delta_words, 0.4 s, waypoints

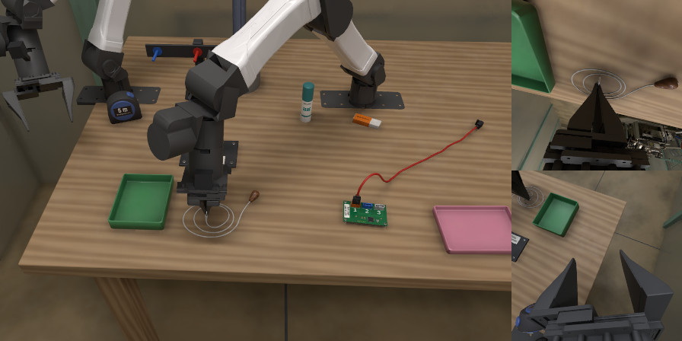R -396 529 644, 26 71 -65, -87 -12 -48, 75. L -94 632 515, -6 93 -36, 100 7 1, 2. Camera 650, 0 72 69, 100 1 0

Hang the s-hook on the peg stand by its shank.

L left 15 up 40 away 17 tipaway 13 ccw 17 tipleft 10 close 2
